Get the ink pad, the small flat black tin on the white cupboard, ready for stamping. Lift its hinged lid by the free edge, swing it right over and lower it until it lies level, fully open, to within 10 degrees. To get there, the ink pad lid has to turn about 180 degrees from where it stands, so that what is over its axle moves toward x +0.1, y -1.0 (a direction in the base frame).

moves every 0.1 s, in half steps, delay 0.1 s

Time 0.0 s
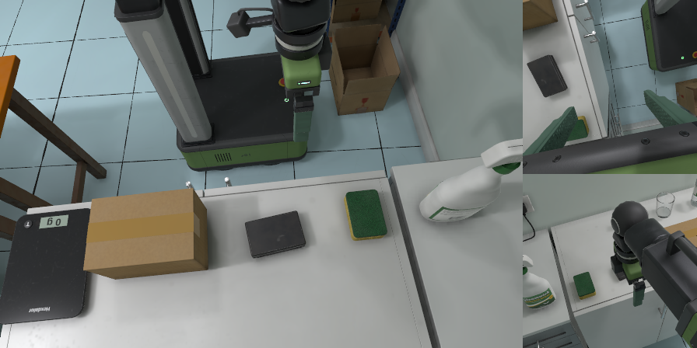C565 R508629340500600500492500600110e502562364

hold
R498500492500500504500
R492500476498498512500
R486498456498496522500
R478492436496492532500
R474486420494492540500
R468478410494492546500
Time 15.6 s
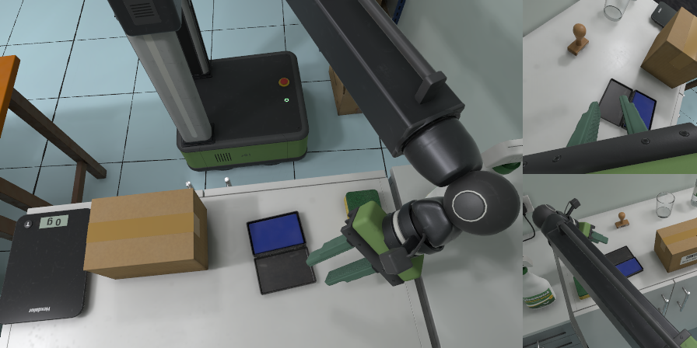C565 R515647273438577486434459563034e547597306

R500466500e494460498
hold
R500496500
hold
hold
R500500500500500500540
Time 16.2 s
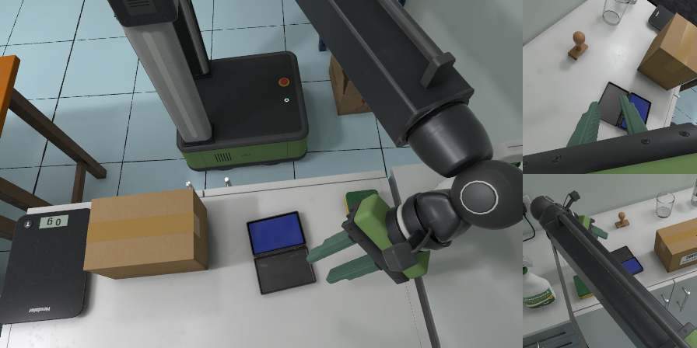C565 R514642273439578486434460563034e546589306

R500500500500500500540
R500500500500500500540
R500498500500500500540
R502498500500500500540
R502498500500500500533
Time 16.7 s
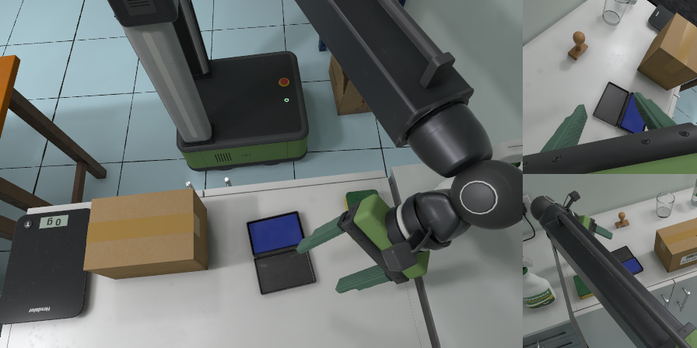C565 R514642273439578486434460563085e546589306

hold
R500500500
hold
hold
hold
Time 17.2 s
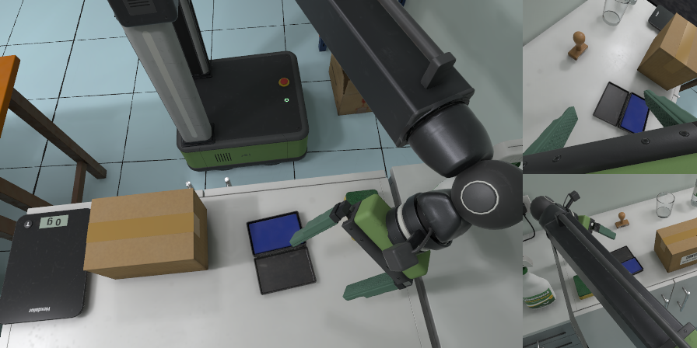C565 R515642273439578486434460563110e546589306

hold
hold
hold
hold
hold
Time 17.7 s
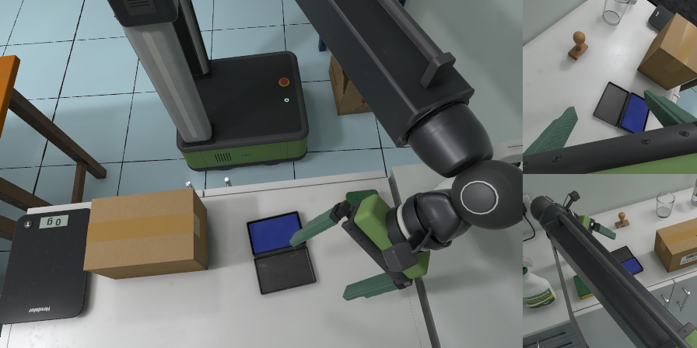C565 R515642273439578486434460563110e546589306

done
